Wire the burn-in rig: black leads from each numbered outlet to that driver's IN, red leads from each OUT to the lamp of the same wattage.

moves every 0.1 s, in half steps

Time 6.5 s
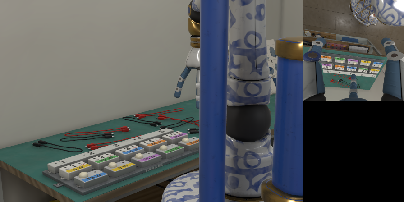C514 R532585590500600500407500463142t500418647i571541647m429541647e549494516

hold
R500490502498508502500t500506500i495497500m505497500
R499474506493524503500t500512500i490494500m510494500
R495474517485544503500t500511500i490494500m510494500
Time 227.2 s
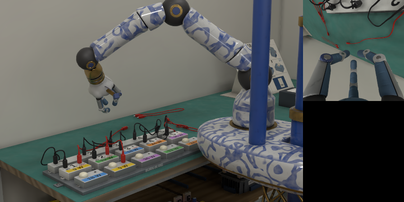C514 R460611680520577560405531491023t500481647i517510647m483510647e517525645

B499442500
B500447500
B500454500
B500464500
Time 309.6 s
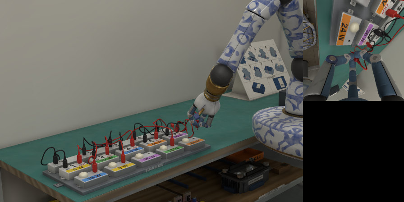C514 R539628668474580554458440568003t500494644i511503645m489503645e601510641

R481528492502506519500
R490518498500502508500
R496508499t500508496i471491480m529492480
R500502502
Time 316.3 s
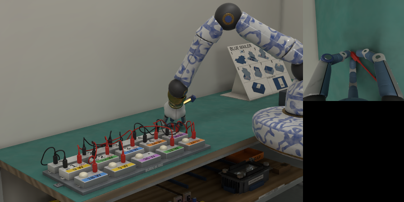C514 R519647735494575566506567426017t500483647i515506646m485506646e566533680

R500510500t500505500i496501501m504500501
Rt500505500i496501501m504501501
Rt500505500i496502501m504501501
R502506502t500503499i496502499m504501499
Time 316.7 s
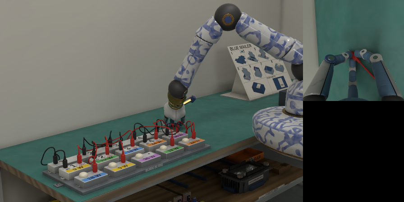C514 R519647735494574566506567426010t500488647i513503646m488503646e566533680

Rt500510494i486496493m514496492
Rt500518489i477491485m523491485
Rt500520488i475490483m525489482
Rt500518489
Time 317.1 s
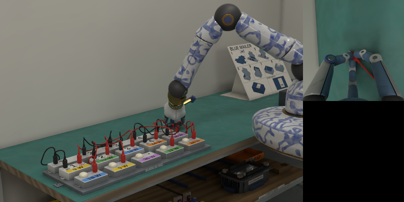C514 R519647735494574567506567426005t500491645i511502645m489502645e566533680

hold
Rt500515491
Rm525490482
hold
hold
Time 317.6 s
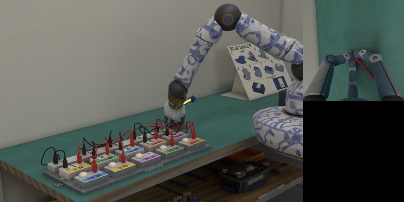C514 R519647735494574567506567426004t500492644i511502645m489502645e566533680

R500500500
R500494500
R500484498t500513493i475491483m526490482
R503474496t500511494i475491482
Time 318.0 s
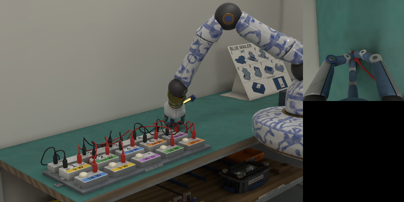C514 R519646735494574567507567426003t500494643i511503645m489503645e566532680

R515466487500502502500t500510494m526490481
R527458475499504504500i474491482
R542446464498506508500m527490481
R550434453498510510500
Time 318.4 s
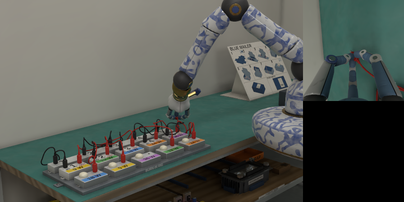C514 R524637730493575566502566425003t500494643i511503645m489503645e573523677

R557424442497514514500
R560418435496516518500
R560414426495522524500t500509495i474491481m527491480
R557414422494528527500
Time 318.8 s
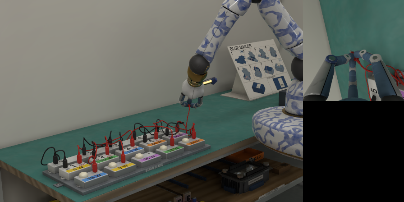C514 R537620717490576565484563424003t500494643i511503645m489503645e591507672

R548418414493534535500
R537422405489540543500
R520430398485550554500i473492480m528491480
R501444392480558561500
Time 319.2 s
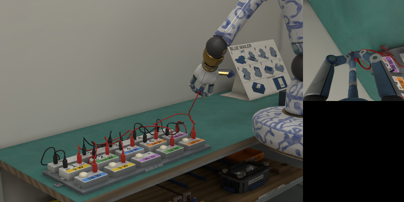C514 R545604697484577562445546430003t500494643i511503645m489503645e611498669

R480462394477562565500
R467476398473564566500t500508496m528492480
R455492401471566565500
R444504403469566565500
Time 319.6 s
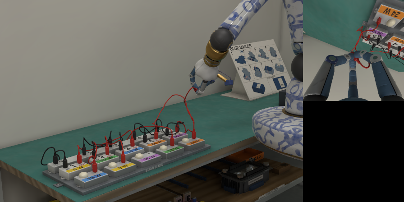C514 R539598676475578557408498462003t500494643i511503645m490503645e613498664

R436516403467564565500
R431526407465562562500t500507496i472492480e454530446
R426538410464560558500
R422548411465554552500
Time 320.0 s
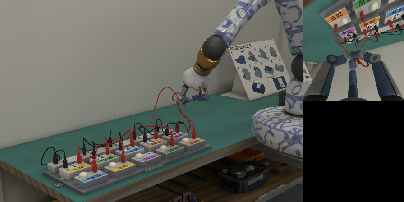C514 R524604655466578552413453512003t500494643i511503645m490503645e602504653

R422558419467546544500
R425568428470540539500
R429572435478532530500t500506497i472493480m528492480
R438570445483522523500
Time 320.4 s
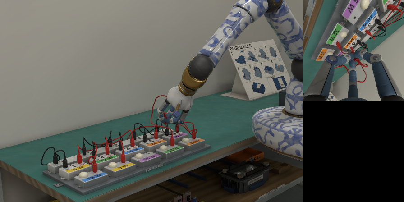C514 R508617639460578548437438547003t500494643i511503645m490503645e589518640

R447562457487514516500
R458552467492508511500t500505497
R468542475495504507500
R477530483
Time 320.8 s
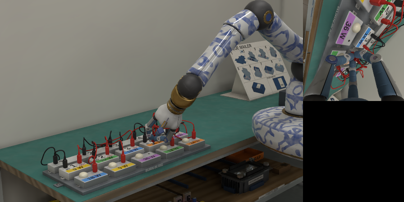C514 R499629631457578546447437557003t500494643i511503645m490503645e582530633

R485516491t500505498
R495508497500498500500m529493479
Ri471493480
R500500500t500504498
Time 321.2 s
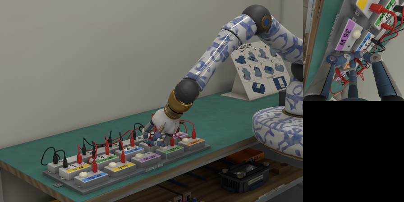C514 R497631630457578546447437557003t500494644i511503645m490503645e580532632

hold
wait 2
R495504503
R491510504502500498500t500503499
R493516505i471493479
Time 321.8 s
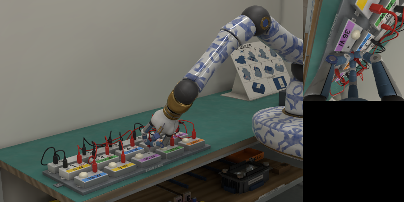C514 R496632630457578546446437556003t500494644i511503645m490503645e579534632

R498518502m530493478
R500514500
R500514500
R500514500
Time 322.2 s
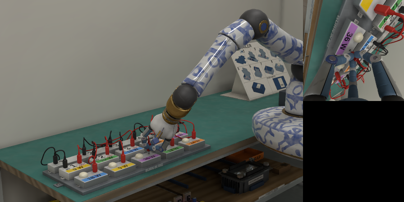C514 R496635630457578547446437556003t500494644i511503645m490503645e578536631

R500514500
R500518502
R500520502
R500518502i470493479
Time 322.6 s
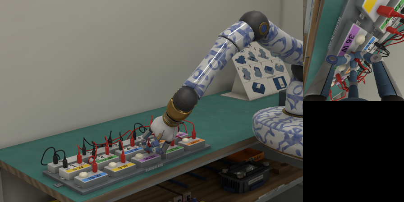C514 R496637630457577547447436556003t500495643i511505645m490505645e578537631

hold
hold
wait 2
R499516504
R499518504m530491478
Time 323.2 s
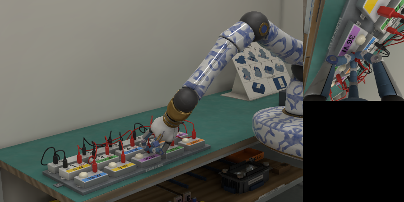C514 R496637630457577547447436556003t500496643i511506645m490506645e578537630

Rt500511492i477487484m524486483
hold
Rt500510493
Rt500507495m524489484
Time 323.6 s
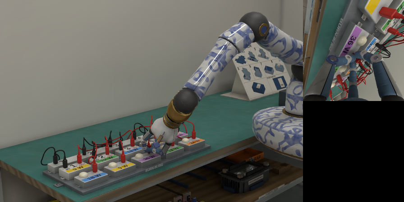C514 R496638629457577547446436556001t500499640i511505644m489504644e578538630

Ri476489484
Rt500507496
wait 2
R500506502t500503498i487494493m513494493
R500500500t500500499i499500500m501500500
R500498500t500499500i501500500m499500500
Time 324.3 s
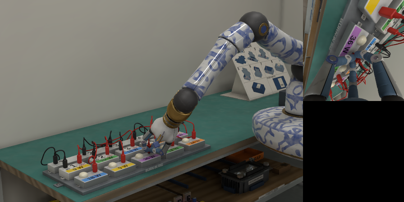C514 R496638629457577547446437556003t500498641i512505645m488504645e578537630

R500494502496500497500t500498500i501501500m499501500
R496488507481500482500t500498500i501501499m499501499
R494480511464500466500t500497500i502502499m499502499
R489474514455500460500t500490503i505505501m495505501
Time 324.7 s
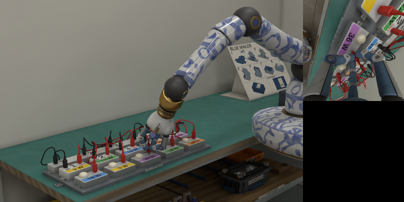C514 R496636630471590533438456565008t500495641i514506644m487506644e574534640

R489474512453500460500t500487504i506506501m495505501
R489478512451500458500t500486505i504504502m496504502
R489480512453500460500i501501501
R492486511468500475500i500500501
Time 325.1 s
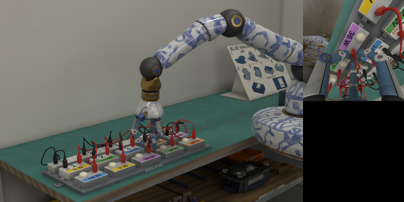C514 R494632632498600503431496573026t500480646i519511646m482510646e565537660

R497492505488500489500
R500498500
Rm499501500
hold
hold
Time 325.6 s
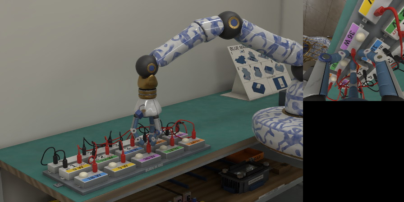C514 R494631632500600500431500573026t500479646i519510647m482510646e563539663

R500502498t500502500i497499500m502499500
R500504498498500500500t500504500i495498500m504498500
R502504498t500504500
R502502500t500504500i495497500m504498500
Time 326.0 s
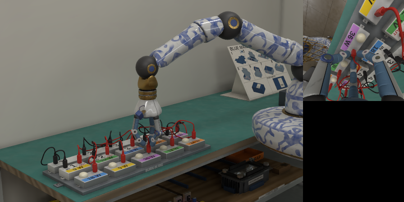C514 R494632631500600500431500573019t500483646i515509647m485509646e563539663

Rt500504500i496497500m504498500
Rt500504500i495497500m504498500
Rt500504500i495497500m504498500
Rt500504500i495497500m504498500
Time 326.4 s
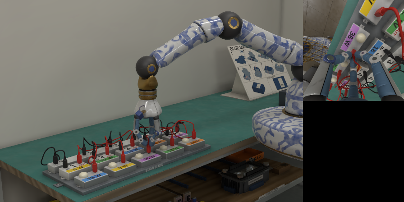C514 R494632631500600500431500573008t500488646i510506647m489506647e563539663

Rt500504500i495497499m504498500
Rt500504500i500500499m505498500
Rt500504500m501500499
Rt500502499i495497498m505498498
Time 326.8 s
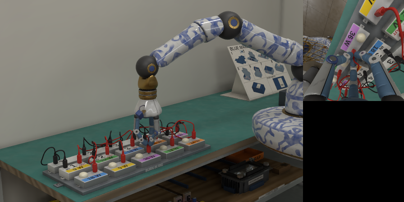C514 R494632631500600500431500573005t500491647i509505647m490506647e563539663

Rt500508495i486492493m513493492
R500502500t500511493i482490489m517490489
R500504500t500513493i480489488m519489488
R500508500t500514492i479488485m521489486
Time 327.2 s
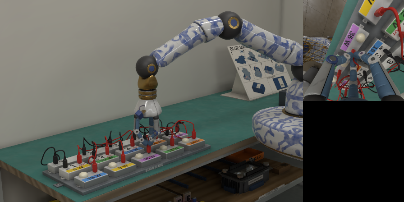C514 R494632632500600500431500573002t500492646i508504647m490505647e563539663

R502512498t500515491i477487484m523488484
R502518498
R502526498
R503530496
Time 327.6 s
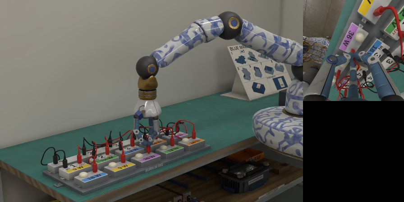C514 R494632632499600500431499573002t500493645i508504647m490505647e563539663

R505534497
R505534497
hold
R505522497
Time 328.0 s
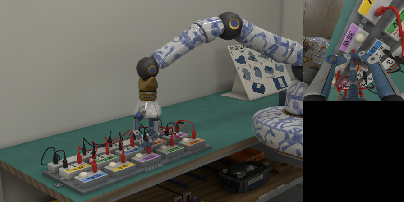C514 R494633632499600500431499573002t500493645i508504647m490505646e563540662

R505514497
R504512499
hold
hold
R505510497
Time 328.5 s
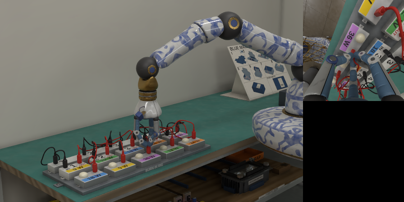C514 R494633632499600500431499573002t500493645i508504647m490505647e563539663

R507508495
R507512495
R505518497
R505526497
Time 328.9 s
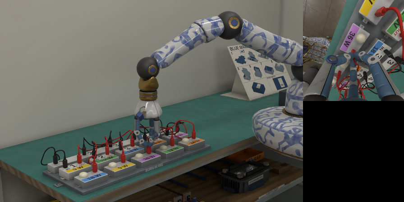C514 R494633631499600500431499573002t500493645i508504647m490505647e563539662

R505530497
R505532497
hold
R504522499
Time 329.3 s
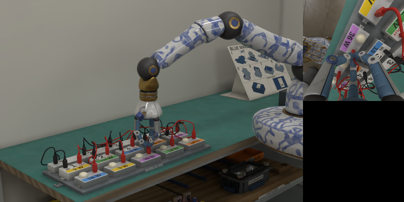C514 R494633631498600500431499573002t500493645i508504647m490505646e563539662

R506514499
R506512499
hold
R504512499
